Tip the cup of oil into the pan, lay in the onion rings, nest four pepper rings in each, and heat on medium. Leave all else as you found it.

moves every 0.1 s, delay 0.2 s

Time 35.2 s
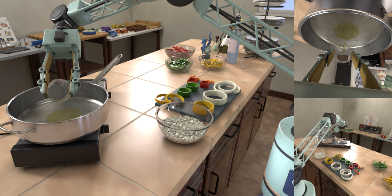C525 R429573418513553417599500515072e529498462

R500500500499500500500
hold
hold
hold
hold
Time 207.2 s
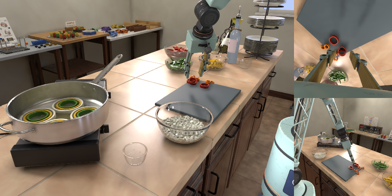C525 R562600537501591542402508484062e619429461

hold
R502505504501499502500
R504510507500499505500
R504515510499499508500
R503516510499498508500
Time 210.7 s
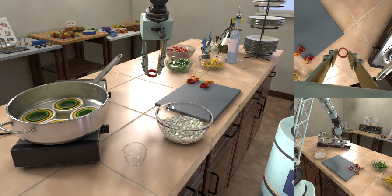C525 R502579494495596526401499486046e601433446

R457481468494500500500
R456481468494501500500
R456481469494501501500
R456482469495501501500
R457482469495501500500
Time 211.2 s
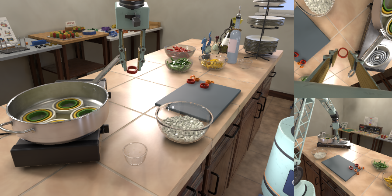C525 R480569477497598518401499488046e589438442

R456483469495501500500
R455485469494501500500
R454487468494501501500
R453491468495501501500
R454496468495501501500
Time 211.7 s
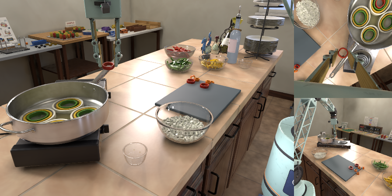C525 R460560461499599510401500490046e576445440

R454505468495501500500
R456514470495500500500
R461529475496500501500
R469541480497501502500
R476549485497501502500
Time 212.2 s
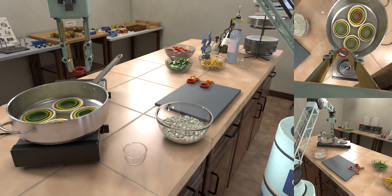C525 R435563443502600503400502490046e551465435

R482548490
R488539495
R494527498
R497514501
hold
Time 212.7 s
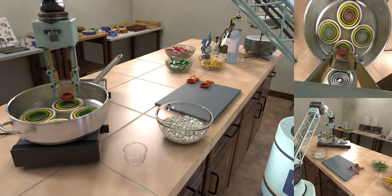C525 R427584437501600500400501491046e542475433

hold
hold
hold
hold
R501505500
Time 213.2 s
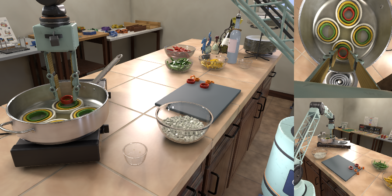C525 R427585437500600500400500491046e542474433

R501509499
R501511499
R500509500
hold
R500502500
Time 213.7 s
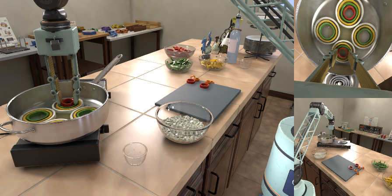C525 R427588437500600500400500491046e542475433

hold
R500501500
hold
hold
R500501500500500500516
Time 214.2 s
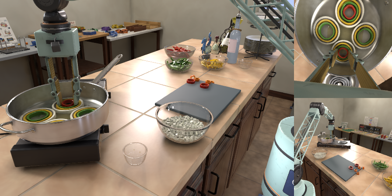C525 R427589437500600500400500491046e541475433

hold
hold
hold
R500496500
R500488500
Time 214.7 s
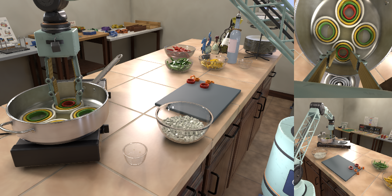C525 R427589437500600500400500491062e541475433

R502474501
R504460503500499500500
R509452508500496500500
R515451513500494500500
R523456520500491500500
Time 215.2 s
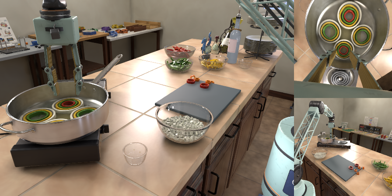C525 R429575439500600500401500489062e546470434

R532464527500488499500
R538476532500486499500
R541488535500485499500
R543497536501485498500
R543505537501485498500
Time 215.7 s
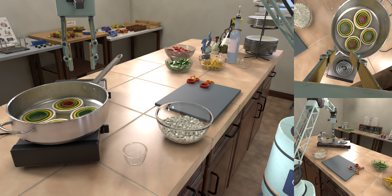C525 R443559450498600500404498471062e559458438

R542509536501485498500
R543511537501485498500
R543512535501485498500
R543512535501485499500
R543511536501485499500
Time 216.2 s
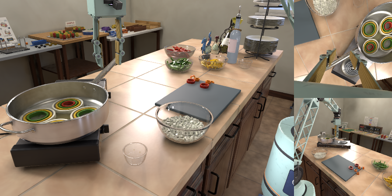C525 R467563471499600500418499443062e579444447

R542511536501485498500
R542512536501485498500
R543512536501485498500
R543511537501484499500
R542511536501485499500
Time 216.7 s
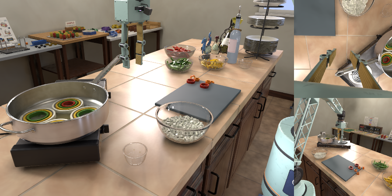C525 R487569487499600499434499425062e590439453

R542511536501485498500
R542511536502485498500
R542512536502485498500
R543512536502485499500
R543512536501485499500
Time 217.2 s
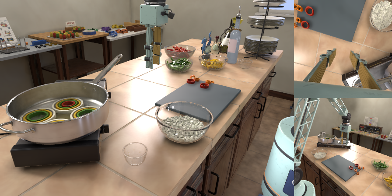C525 R511575508499600499460499408062e604434460

R543512536501485498500
R543512536502485498500
R542512536502485498500
R542512535502485498500
R542513536502486499500
